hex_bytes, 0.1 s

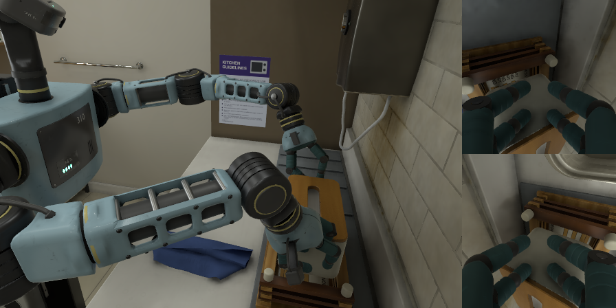R 154 390 398, 52 81 27, -86 48 20, 18, tips 19 -17 131, 19 17 131, -19 17 131, -19 -17 131. L 213 391 659, 35 81 -47, 86 -48 -19, 18, tips 19 17 131, 19 -17 131, -19 -17 131, -19 17 131. Base. Camera 563, 1 45 90, 100 -2 0

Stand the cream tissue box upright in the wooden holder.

80B815825800800800D738008008008008008008008008008008008008137ED822800800800D69800800800800800800800800800800800800800800800
